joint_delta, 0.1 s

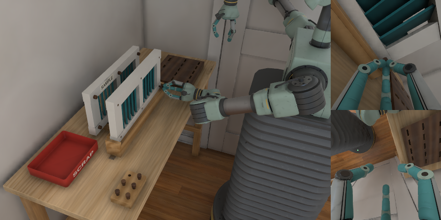R joints 122 55 -96 117 -108 123 -110, 394 -271 268, 0 0 -100, 64 -77 0, 62, tips 0 -39 147, 33 19 146, -34 20 147. L joints 63 0 -110 82 12 -114 -31, 613 -68 37, 100 1 0, 0 0 100, 1, tips 0 9 147, 7 -4 147, -8 -4 147. Torso joints 341. Base. Camera 181 1078 847, 28 -74 -61, -93 -37 2

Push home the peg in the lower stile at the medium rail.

R500500500500500500500501t500500500i500501500m500500500 L501499500498500502500499t500495499i494504497m507504498 B500500500
